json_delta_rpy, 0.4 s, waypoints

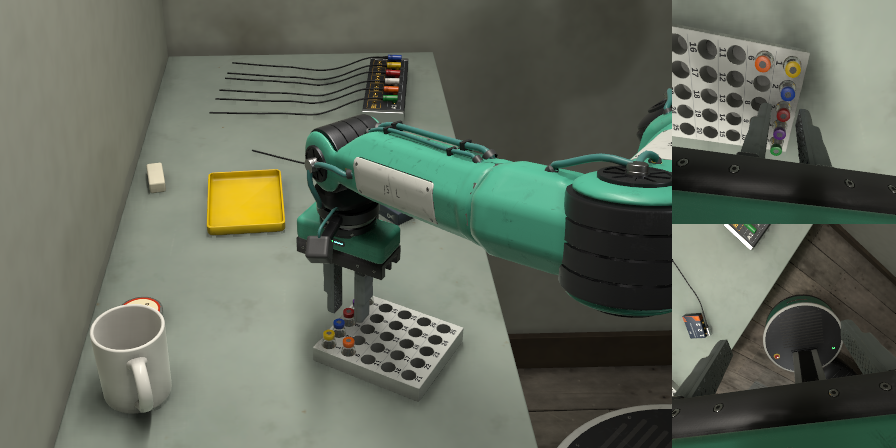R 538 46 304, 0 0 -100, 0 -100 0, 110. L 325 558 47, 0 0 -100, 97 23 0, 26. Camera -276 1202 759, 57 -60 -56, -72 -69 -1

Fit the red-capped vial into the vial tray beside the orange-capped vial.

{"right": {"position": {"x": -0.1, "y": 0.0, "z": 0.1}, "rotation": {"roll": 0.1, "pitch": -0.1, "yaw": 0.0}}, "left": {"position": {"x": 0.4, "y": -0.5, "z": -4.2}, "rotation": {"roll": 0.1, "pitch": 0.0, "yaw": 0.0}}}
